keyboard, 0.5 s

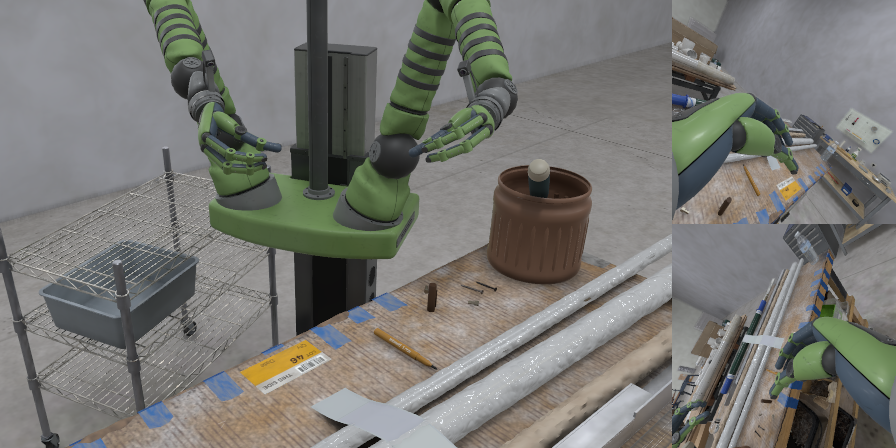R -118 391 1068, 88 28 -38, -45 29 -84, 26, tips 15 20 147, 23 60 143, 6 62 143. L 141 361 998, -83 32 -46, -39 27 88, 25, tips 15 -21 147, 23 -60 143, 6 -62 143. Camera 1703, 0 44 90, 100 0 0

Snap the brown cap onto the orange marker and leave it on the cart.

R> d64 f39 s32 i1 e5 j4 z3 thumb 0 -3 -1 index 0 3 0 middle 0 2 0 L> a29 f45 s62 i2 e9 l17 z6
